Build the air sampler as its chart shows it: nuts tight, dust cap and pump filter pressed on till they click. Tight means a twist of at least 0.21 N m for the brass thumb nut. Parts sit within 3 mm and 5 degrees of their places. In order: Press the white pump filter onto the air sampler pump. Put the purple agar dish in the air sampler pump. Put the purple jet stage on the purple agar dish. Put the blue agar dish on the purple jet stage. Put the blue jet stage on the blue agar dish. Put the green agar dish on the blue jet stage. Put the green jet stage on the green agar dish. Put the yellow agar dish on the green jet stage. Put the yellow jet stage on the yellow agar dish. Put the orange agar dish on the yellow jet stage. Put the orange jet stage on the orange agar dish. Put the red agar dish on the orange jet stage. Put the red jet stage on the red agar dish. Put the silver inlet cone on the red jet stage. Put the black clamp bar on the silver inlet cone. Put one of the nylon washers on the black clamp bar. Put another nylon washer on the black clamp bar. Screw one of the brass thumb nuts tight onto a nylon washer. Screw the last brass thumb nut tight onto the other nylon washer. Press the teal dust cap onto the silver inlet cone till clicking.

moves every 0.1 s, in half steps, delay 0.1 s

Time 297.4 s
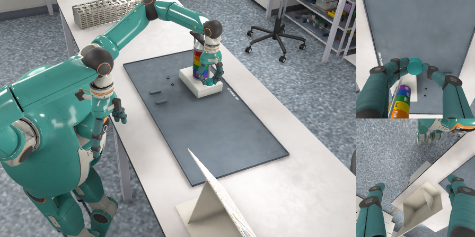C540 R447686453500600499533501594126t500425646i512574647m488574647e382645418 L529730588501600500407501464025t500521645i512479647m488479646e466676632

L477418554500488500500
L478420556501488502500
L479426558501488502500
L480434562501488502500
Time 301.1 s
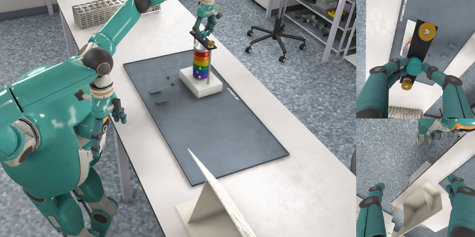C540 R447687453500600499533501594126t500425646i512574647m488574647e382646418 L526705634495600507424501435024t500521645i512480646m488479646e458672637

hold
hold
Lt500487495i500511496m500511497
L501496497t500496499i500504499m500504499
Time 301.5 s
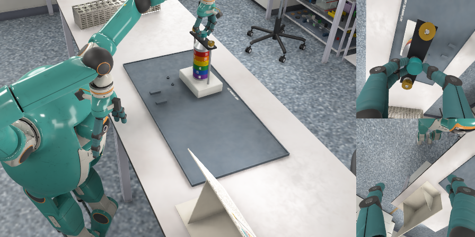C540 R447686453500600499533501594126t500425646i512574647m488574647e382646418 L526705634495600507424500435025t500521645i512479647m488479646e458672637

L501494497t500501500i500499500m500499500
L501492497t500502500i500498500m500498500
L501480497t500503500i500497500m500497500
L500468496497500499500t500504500i500496500m500496500
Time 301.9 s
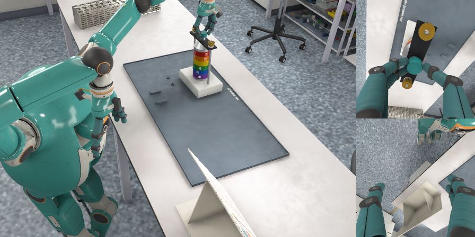C540 R447686453500600499533501594126t500425646i512574647m488574647e382646418 L526703634495600506424500435030t500524645i512477647m488476647e459671636

L496462482496500498500t500512500i500488500m500488500
L489460464t500514500i500486500m500487500
L481464439499502498500
L470472418496502498500
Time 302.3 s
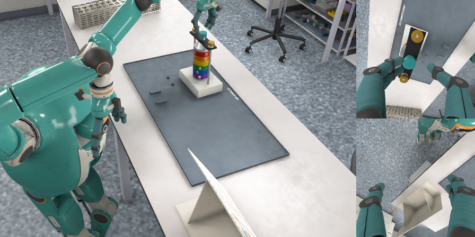C540 R447686453500600499533501594126t500425646i512574647m488574647e382646418 L523694626497600504424500435055t500536646i512465647m488464647e458668635

L463478407496500498500
L461484407497498499500e487484499
L459486408497498499500t500501500e493488497
L462486413496500498500
